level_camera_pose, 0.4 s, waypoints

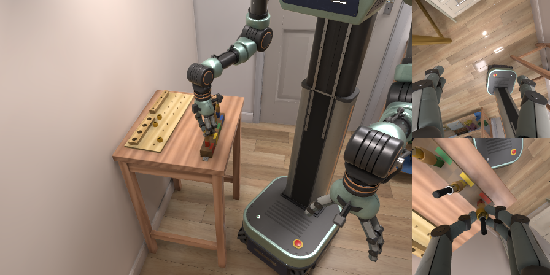R -46 737 912, 2 100 -3, 57 -4 -82, 10, tips 0 -15 145, 12 14 146, -12 11 146. L 256 597 374, 0 100 0, -72 0 69, 126, tips 0 75 145, 12 -74 147, -12 -74 147. Base. Camera 850, -4 65 76, 100 6 0
R489684478502600497557496418010t500500500i500500500m500500500 L564649344500600500428500569126t500500500i500500500m500500500 B500500500

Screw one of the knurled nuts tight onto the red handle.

R489684478499600497469497405000t500528484i500476489m500478489
